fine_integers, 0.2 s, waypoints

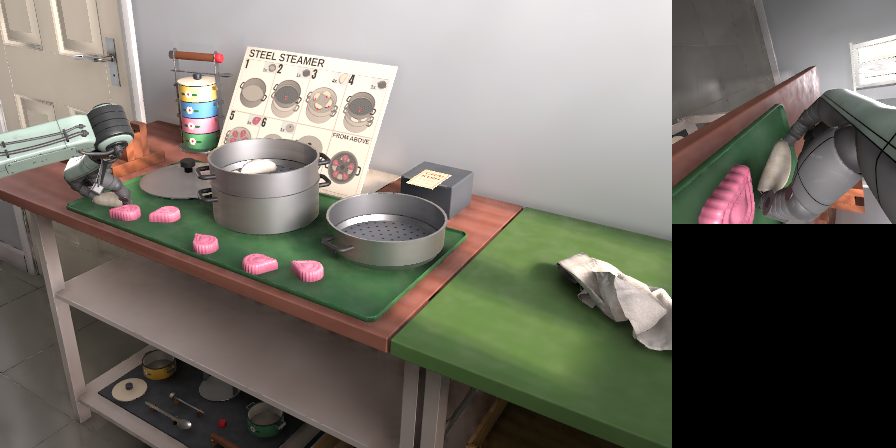R 457 -68 26, 58 6 -81, -10 100 0, 43, tips 19 14 149, 19 101 150, 8 53 90, -14 49 80. Camera -498 -1016 558, 83 36 -43, 40 -92 1
45672,-6788,2574,-1233,25131,414,4316,1908,1450,14872,1938,10101,15033,798,5251,8957,-1353,4870,7980

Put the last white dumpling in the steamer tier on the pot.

45671,-6788,3574,-1132,25162,334,2485,2007,2205,14876,2032,9383,15032,798,5151,8558,-1353,4870,7580
